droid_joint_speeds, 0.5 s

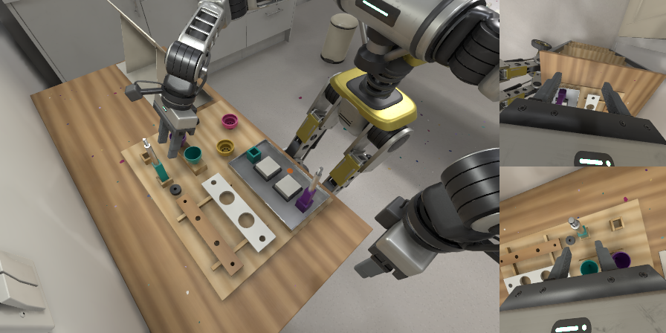R joints 82 11 -84 64 -117 73 -133, 622 -31 940, 42 6 -91, 14 -99 0, 45. L joints 94 79 -85 107 94 -98 -52, 386 393 1010, 0 -1 -100, 98 18 0, 76. Torso joints 416. Base. Camera 627 380 1398, -28 -49 -83, -89 46 3

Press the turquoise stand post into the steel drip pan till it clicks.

[0.00, -0.06, -0.01, -0.15, 0.00, -0.04, -0.04, 0.59, 0.00, 0.00, 0.00, 0.00, 0.00, 0.00, 0.00, 0.31, 0.000, 0.000, 0.000, 0.000]
